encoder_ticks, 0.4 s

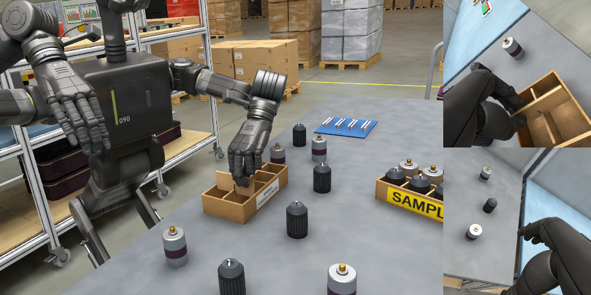R joints 122 62 -81 104 -96 89 -139, 498 -305 252, 0 1 -100, 100 0 0, 96, tips 15 -12 123, 21 106 124, 4 106 125, -13 107 122, -28 104 102. L joints 82 16 -56 72 84 -76 -26, 580 -13 77, 2 -5 -100, -26 96 -6, 0, tips 15 -39 124, 24 -53 126, 5 -53 125, -10 -43 56, -22 -42 51. Torso joints 216. Base. Camera 1139 -531 456, -72 59 -36, 66 75 -9
3434,2757,1125,3231,959,3064,470,96,15,-12,123,21,106,124,4,106,125,-13,107,122,-28,104,102,2979,2231,1407,2872,2999,1185,1747,0,15,-39,124,24,-53,126,5,-53,125,-10,-43,56,-22,-42,51,216,0,0,2048

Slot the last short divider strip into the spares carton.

3434,2757,1125,3231,960,3064,470,96,15,-12,123,21,106,124,4,106,125,-13,107,122,-28,104,102,2949,2234,1401,2875,2985,1208,1734,0,18,-59,116,21,-42,121,5,-46,122,-11,-43,56,-22,-42,50,216,0,0,2048
